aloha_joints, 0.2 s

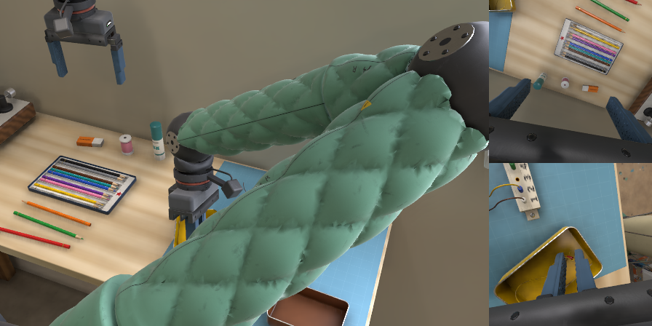R joints -33 134 26 136 123 -69 -26, 463 -285 28, -34 -8 -94, -93 15 32, 14. L joints 112 27 -86 107 113 -97 82, 640 -35 257, 0 0 -100, 0 100 0, 110. Torso joints 452. Camera -117 -510 754, 74 17 -65, 22 -97 0
[1.949, 0.463, -1.495, 1.862, 1.964, -1.701, 1.439, 1.00, -0.583, 2.334, 0.456, 2.380, 2.139, -1.203, -0.454, 0.13, 0.452]

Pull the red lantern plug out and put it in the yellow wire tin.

[1.949, 0.463, -1.495, 1.862, 1.964, -1.701, 1.439, 1.00, -0.583, 2.334, 0.456, 2.380, 2.139, -1.203, -0.454, 0.13, 0.452]
